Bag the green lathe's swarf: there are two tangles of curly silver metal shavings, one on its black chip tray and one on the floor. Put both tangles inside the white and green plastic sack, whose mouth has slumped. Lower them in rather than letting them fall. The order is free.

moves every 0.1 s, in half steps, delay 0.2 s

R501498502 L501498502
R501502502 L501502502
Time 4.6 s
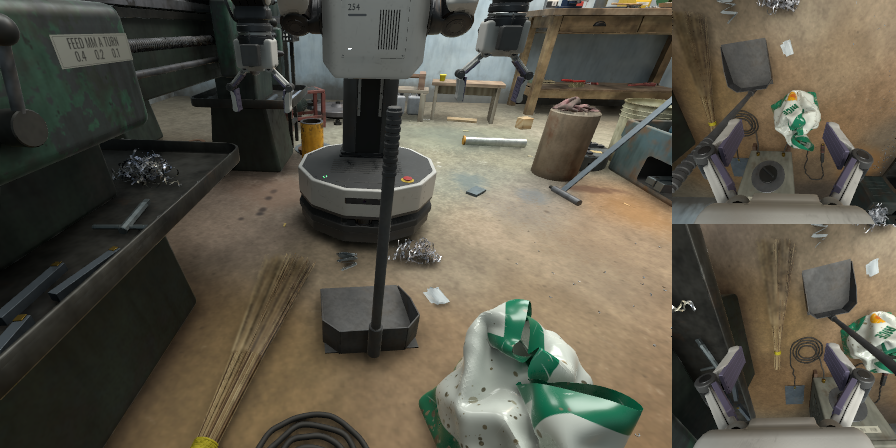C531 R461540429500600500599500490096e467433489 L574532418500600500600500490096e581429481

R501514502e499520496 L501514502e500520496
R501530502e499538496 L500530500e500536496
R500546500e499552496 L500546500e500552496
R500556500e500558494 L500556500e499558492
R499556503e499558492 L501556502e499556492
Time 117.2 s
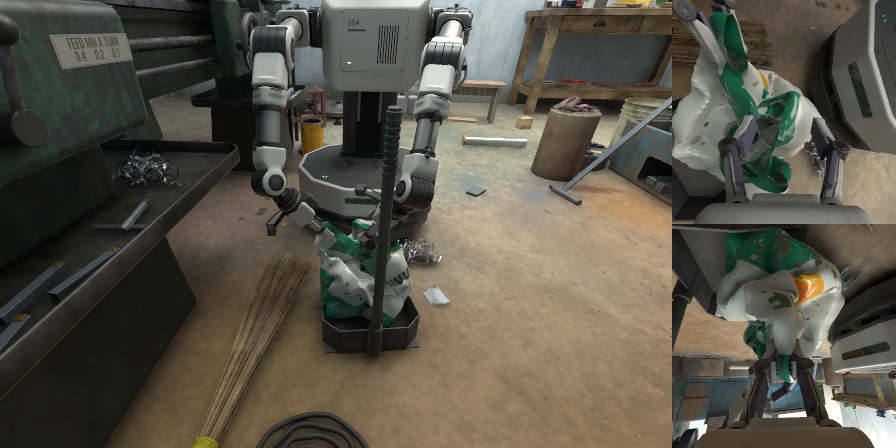C531 R494622439562577518472500596013e463513469 L522622446461574554541462583070e562520463

L498508524
L503500525
hold
hold
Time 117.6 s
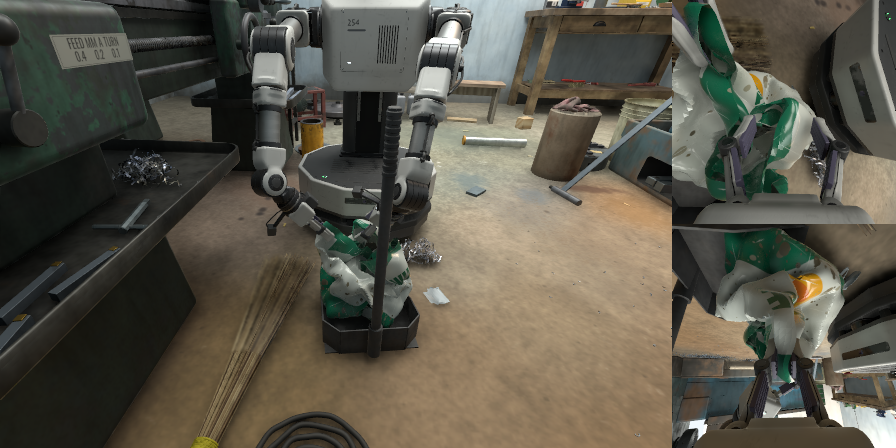C531 R494622439562577518472500596013e463513469 L522624451460574554541462583070e560520464

L501498502
hold
hold
hold
hold
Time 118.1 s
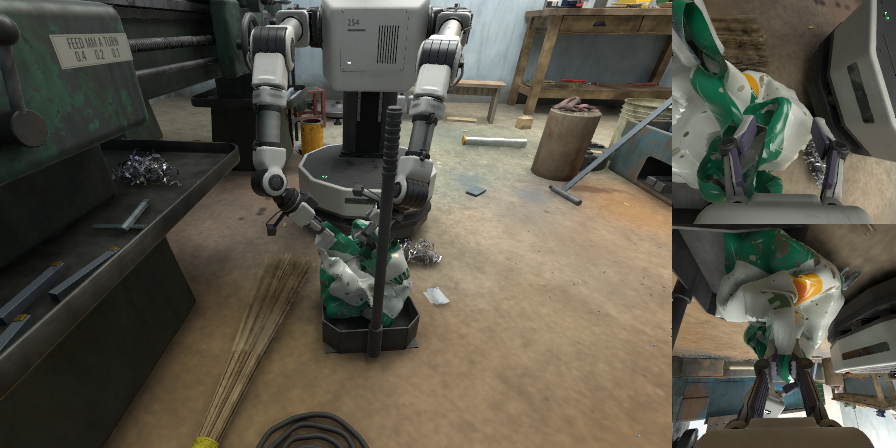C531 R494622439562577518472500596013e463513469 L522624452461574554541462583070e560519464

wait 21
L500498500500500500460
L500498500500500500460
L501498502500500500460
L501498502500500500460
L501498502500500500464
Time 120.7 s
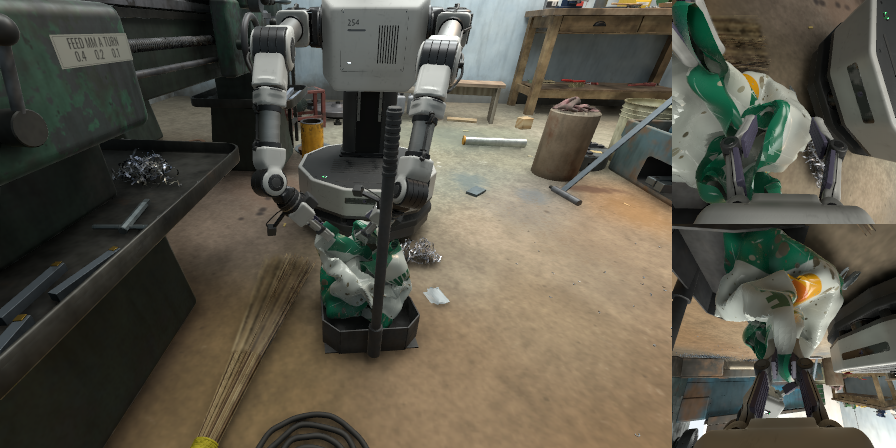C531 R494622439562577518472500596013e463513469 L522624451461574554541462583036e560519464

hold
hold
hold
hold
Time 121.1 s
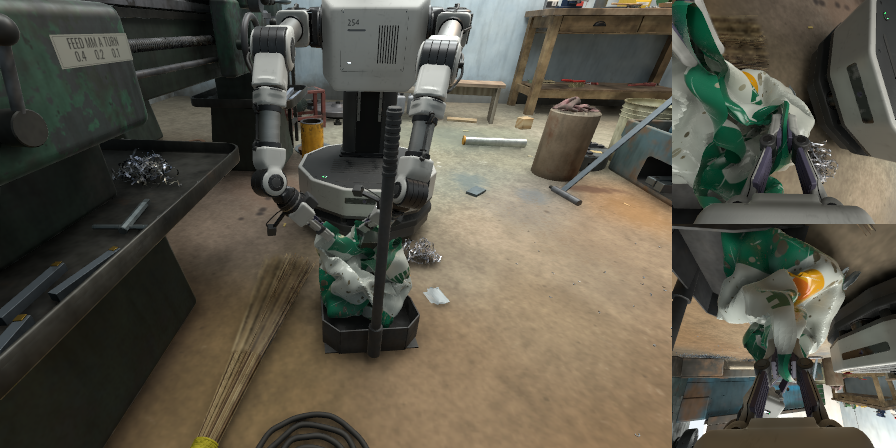C531 R494622439562577518472500596013e463513469 L522624452461574554541462583003e560519464

hold
hold
hold
hold
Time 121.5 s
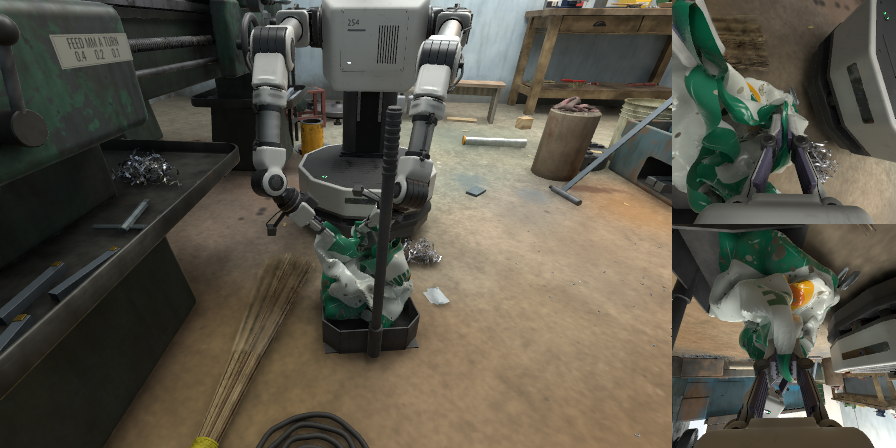C531 R494622439562577518472500596014e463513469 L522624452461574554541462583003e560519464

hold
hold
hold
hold
hold
L500498500
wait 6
L505498502
L508494504
L510492505
L510490505
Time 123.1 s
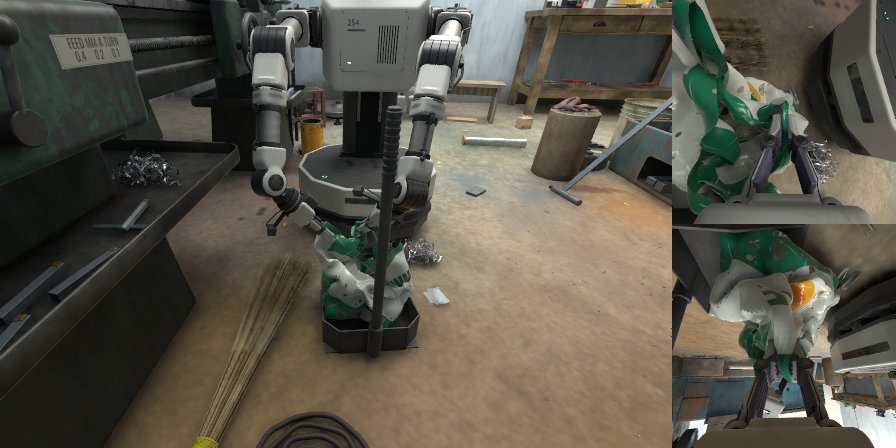C531 R494622439562577518472500596014e463513469 L523624452460574554541462583003e561518463

L511492507
L513492506
L513492506
L512492504
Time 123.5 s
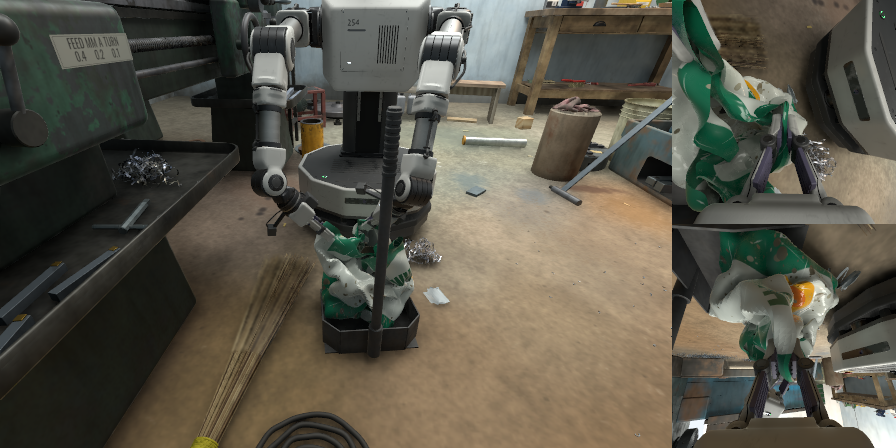C531 R494622439562576518472500596013e463513469 L524623452460574554541462583003e561516463

L511492507
L511492507
R498498501 L511492507
L513492506
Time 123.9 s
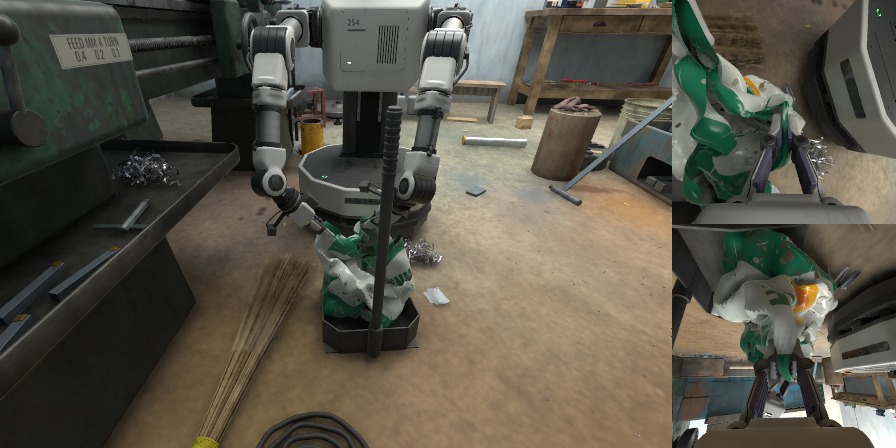C531 R494622439562576518472500596014e463513469 L526622453460574554541462583003e562514462

L512490504
L513490506
L511490507500502500500
L511492507
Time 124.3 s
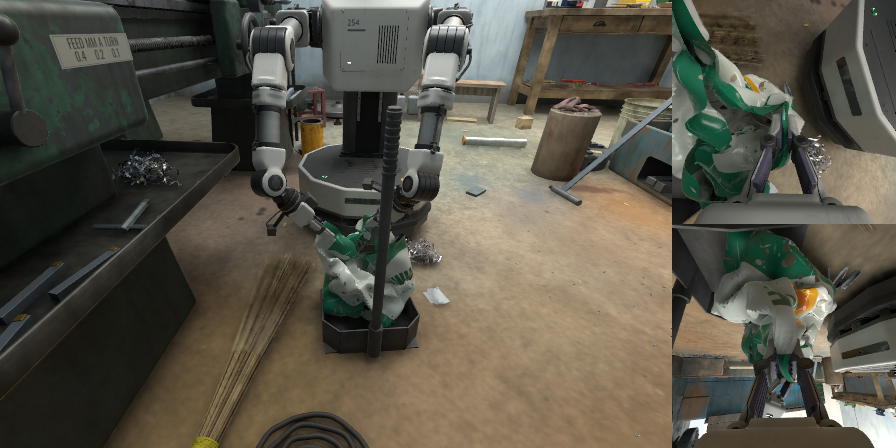C531 R494622439562576518472500596014e463513469 L528620454460574554541462583003e563511462

L513492506
L513492506498502501500
L513492506
L513492506498504501500
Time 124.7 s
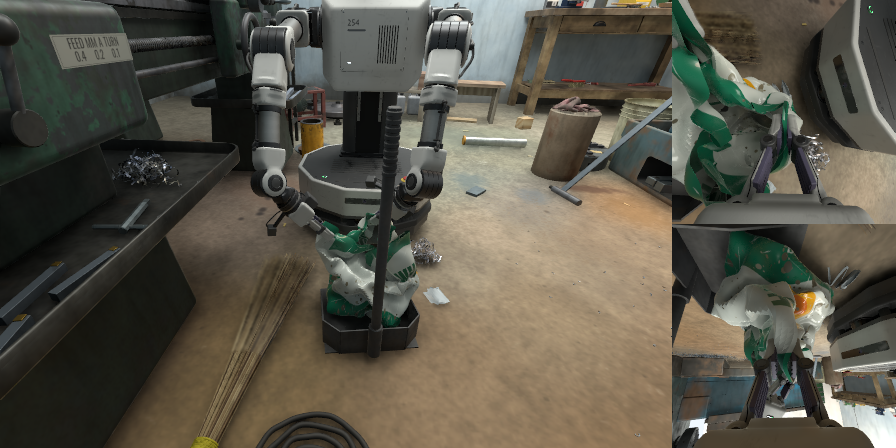C531 R494622439562576519472499596013e463513469 L531619455460575553541463583003e564509461

L513492506
L513492506499504503500
L513492506497504503500
L515494505495506504500
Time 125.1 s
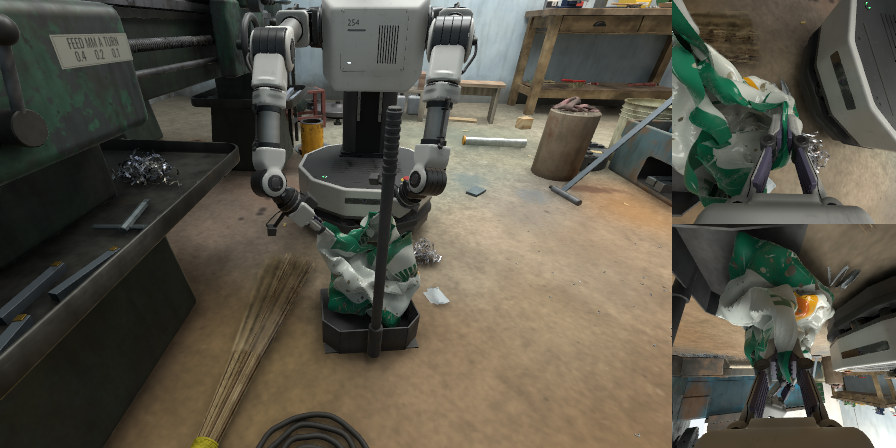C531 R494622439562576519472499596013e463513469 L533618455459575553543465583004e565507461

R501498502500500500500 L498500501501500497500
hold
hold
hold
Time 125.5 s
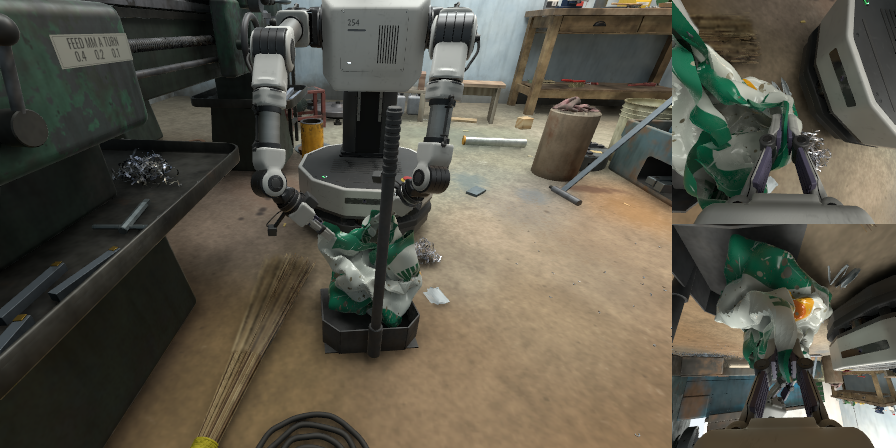C531 R495622439563575519472499596013e463514470 L533618455460575552543465583003e565507461

hold
hold
hold
hold
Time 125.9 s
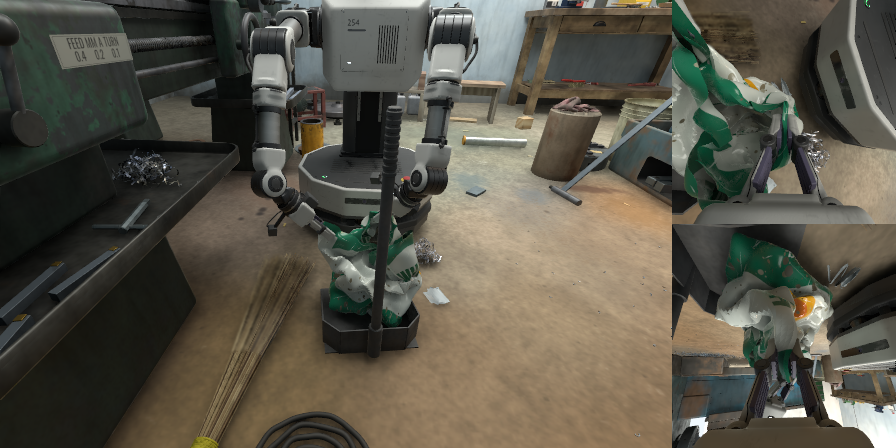C531 R495622439563575519472499596013e463514470 L532618455460575552543465583003e565507461

hold
R497498499
hold
hold
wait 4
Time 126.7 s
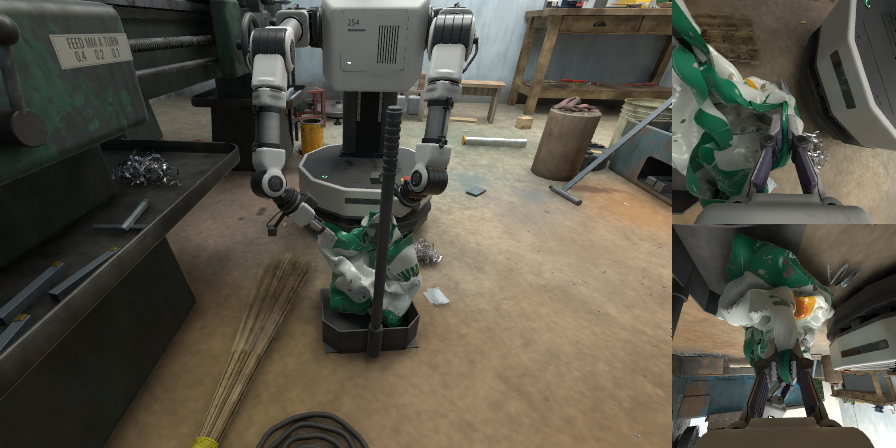C531 R495622439563575519472499596013e463514470 L532618455460575552543465583003e565507461

hold
hold
hold
hold
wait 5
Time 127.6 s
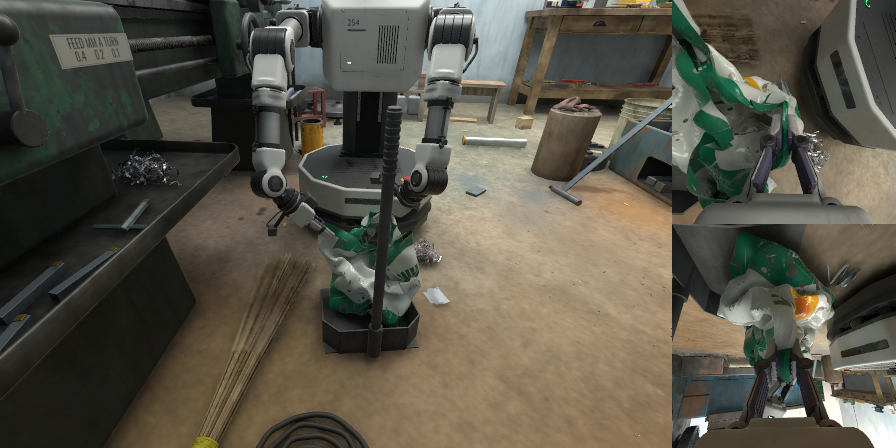C531 R495622439563575519472499596012e463514470 L533618455460575552543465583003e565507461

hold
hold
hold
hold
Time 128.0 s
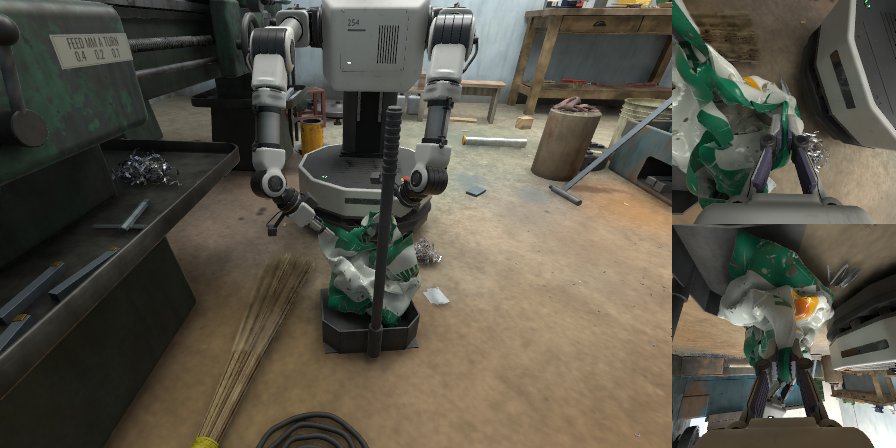C531 R495622439563575519472499596012e463514470 L533618455460575552543465583003e565507461

hold
R497498497
R492496496 L503496501
R489494493 L505494502
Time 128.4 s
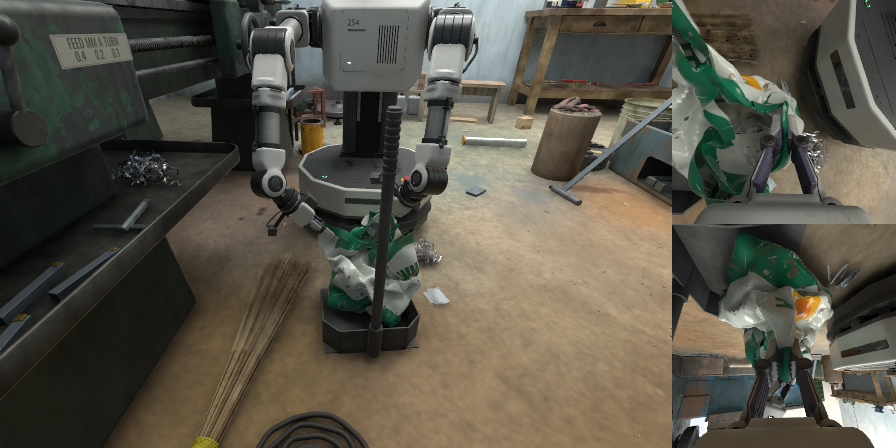C531 R494622439563575519472499596012e463514470 L533618455460575552543465583003e565507461

R487494494
R486494492 L506494504
R487494494 L506494504
R486492492 L508494504
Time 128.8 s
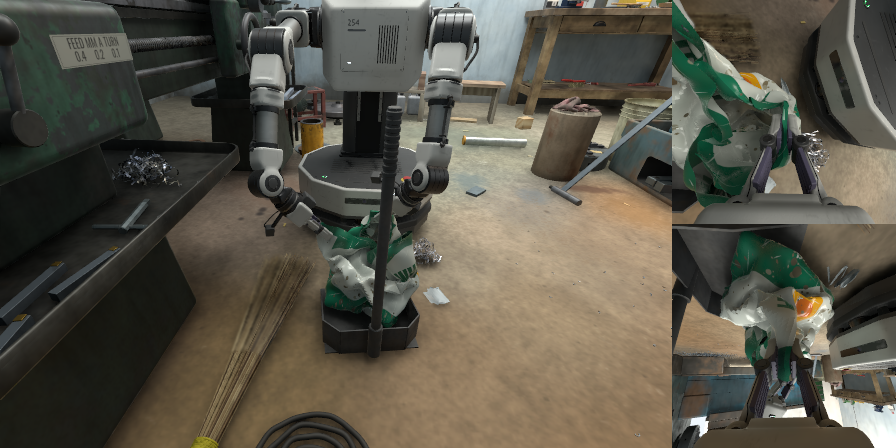C531 R493622438563575519472499596013e462514470 L533618455460575552543465583004e565506460

R486492492 L508496504
R484494491 L508496504
R486494492 L506494504
R486494492 L506494504
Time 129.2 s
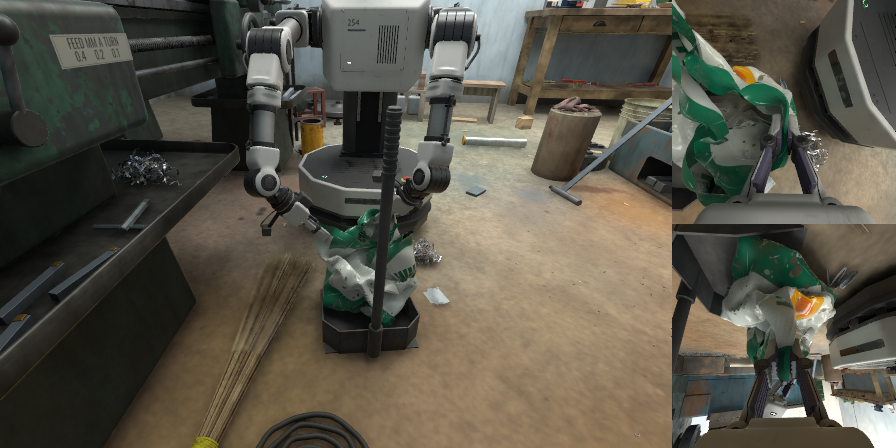C531 R491621437563575519472499596012e460514470 L534617455460575552543465583003e565505460

R487494494 L506494504
R487492494 L506496504
R487492494 L506496504
R486492492 L505496502
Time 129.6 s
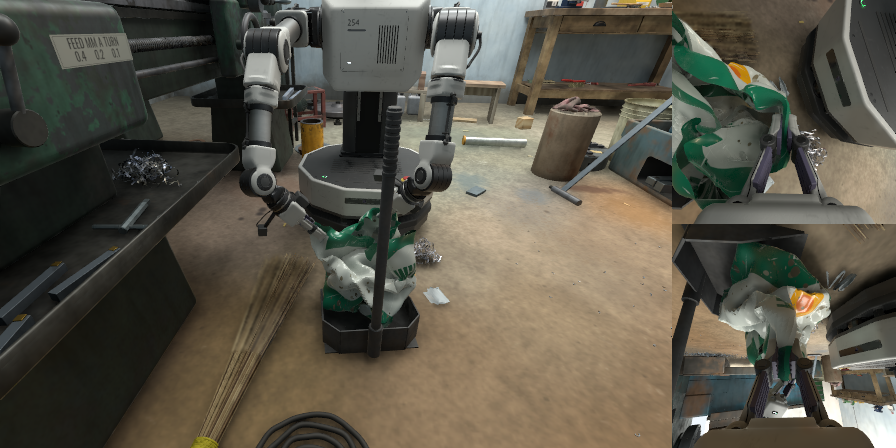C531 R488620436563575519472499596012e459514470 L535617456460575552543465583003e566504460

R486494492 L505494502
R486494492 L506494504
R487494494
R486492492 L506496504
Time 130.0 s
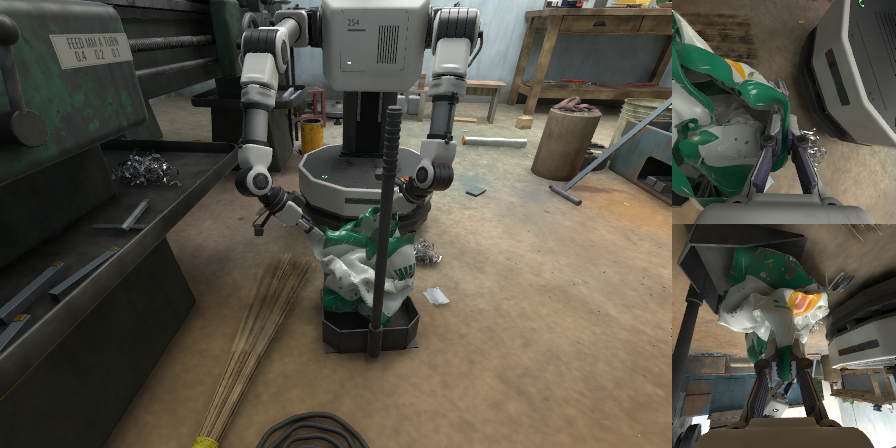C531 R487619435563575519472499596012e458514470 L536616456459575552543465583003e566503460

R486492492 L506496504
R486494492 L507494506
R485494493 L507494506
R487494494 L506496504
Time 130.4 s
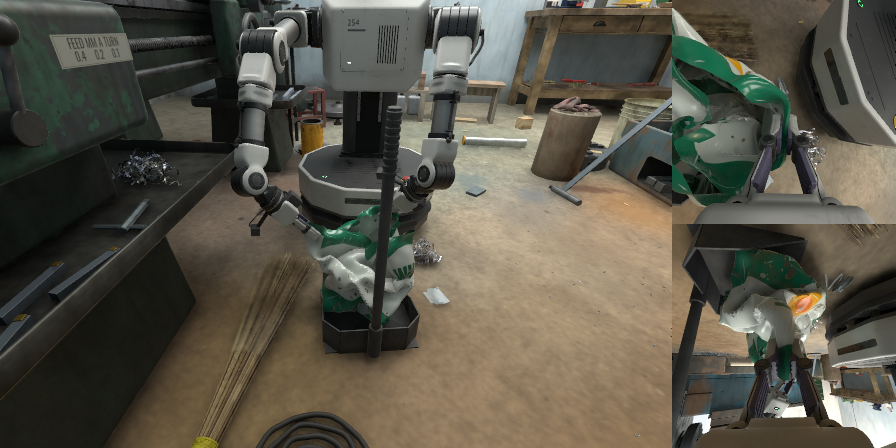C531 R485618434563575519472499596012e457514470 L536615456459575552543465583003e567503460

R486492492 L505496502
R486494492 L506496504
R485494493 L508494504
R487494494
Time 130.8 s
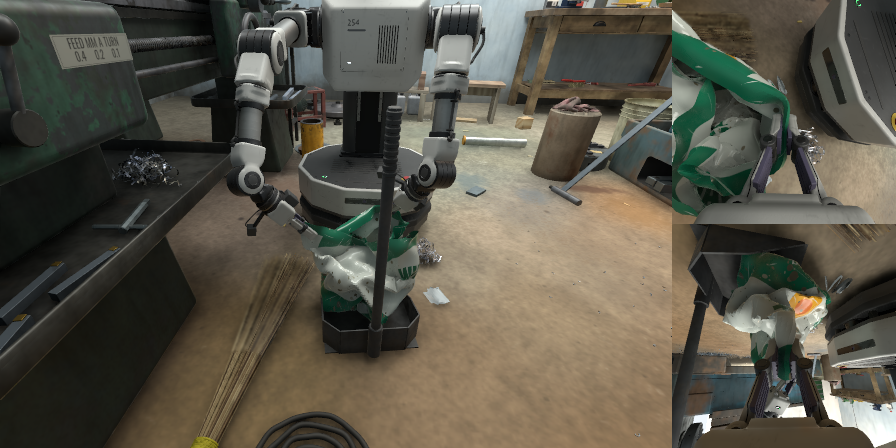C531 R482618433563575519472499596012e456515470 L537615456459575552542465584003e567502460

hold
hold
R501500502 L501500502500502500500
hold
